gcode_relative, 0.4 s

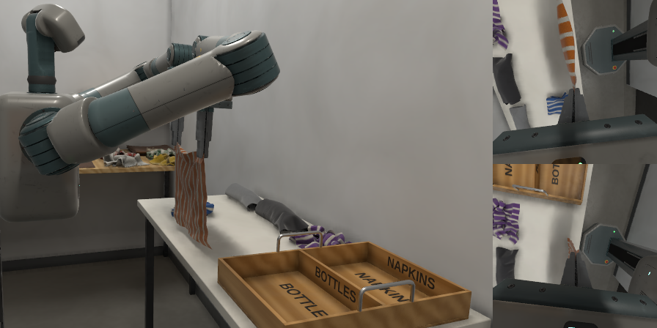R 427 -125 278, -4 0 -100, -100 0 4, 2. L 428 134 278, -4 0 -100, -100 0 4, 2. Base. Camera 47 -1274 445, 40 90 -16, 92 -40 4

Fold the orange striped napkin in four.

T1 G91 G1 X-48.9 Y0.5 Z-3.2 A0.0 B0.2 C0.0 S0.0
T2 G91 G1 X-49.4 Y-0.6 Z-2.9 A0.0 B0.2 C0.0 S0.0
